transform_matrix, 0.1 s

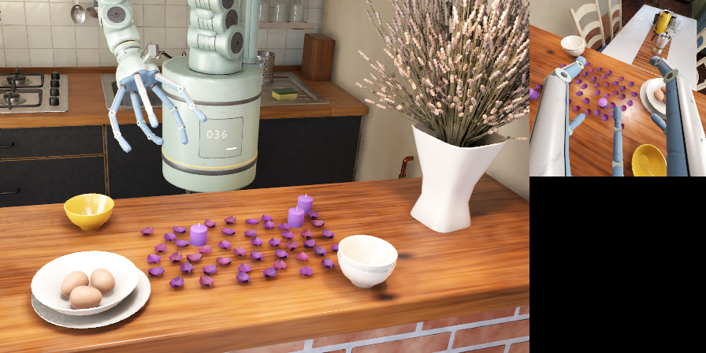R 465 -214 233, 67 24 -70, -25 -82 -52, 108, tips 0 -100 191, 95 -31 192, 44 60 191, -4 5 191, -70 -23 191. Camera 1637 -378 690, -86 30 -41, 29 95 7
matrix: 0.698 -0.250 0.671 0.465 -0.523 -0.818 0.239 -0.214 0.489 -0.517 -0.702 0.233; gripper: 0.108; thumb: 0.000 -0.100 0.191; index: 0.095 -0.031 0.192; middle: 0.044 0.060 0.191; ring: -0.004 0.005 0.191; little: -0.070 -0.023 0.191

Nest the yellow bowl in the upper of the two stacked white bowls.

matrix: 0.628 -0.396 0.670 0.455 -0.635 -0.759 0.146 -0.245 0.451 -0.517 -0.728 0.219; thumb: 0.000 -0.100 0.192; middle: 0.044 0.061 0.192; ring: -0.003 0.005 0.191
